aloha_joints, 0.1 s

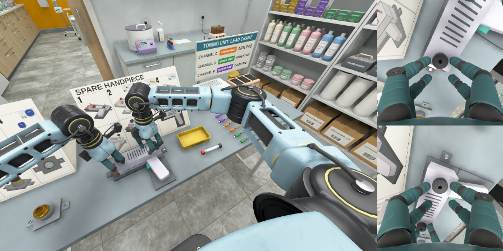R joints 82 28 -84 91 -93 89 40, 486 -66 81, -3 8 -100, -93 -38 0, 31, tips 18 -24 131, 19 24 131, -19 24 131, -19 -23 131. L joints 81 30 -83 95 -98 89 -88, 484 70 77, 3 -7 -100, -89 -46 1, 30, tips 19 23 131, 19 -23 131, -19 -23 131, -19 23 131. Torso joints 694. Base. Camera 125 -39 535, 61 -34 -72, -49 -87 0
[1.414, 0.522, -1.451, 1.664, -1.703, 1.547, -1.532, 0.27, 0.019, 0.023, 0.131, 0.019, -0.023, 0.131, -0.019, -0.023, 0.131, -0.019, 0.023, 0.131, 1.437, 0.487, -1.461, 1.585, -1.628, 1.560, 0.703, 0.28, 0.018, -0.024, 0.131, 0.019, 0.024, 0.131, -0.019, 0.024, 0.131, -0.019, -0.023, 0.131, 0.694, 0.000, 0.000, 0.000]

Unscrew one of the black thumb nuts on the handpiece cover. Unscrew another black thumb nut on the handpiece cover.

[1.423, 0.497, -1.451, 1.560, -1.641, 1.547, -2.247, 0.27, 0.019, 0.023, 0.131, 0.019, -0.023, 0.131, -0.019, -0.023, 0.130, -0.019, 0.024, 0.131, 1.428, 0.490, -1.450, 1.588, -1.679, 1.537, 1.348, 0.28, 0.018, -0.024, 0.132, 0.019, 0.024, 0.131, -0.019, 0.024, 0.131, -0.019, -0.023, 0.131, 0.694, 0.000, 0.000, 0.000]
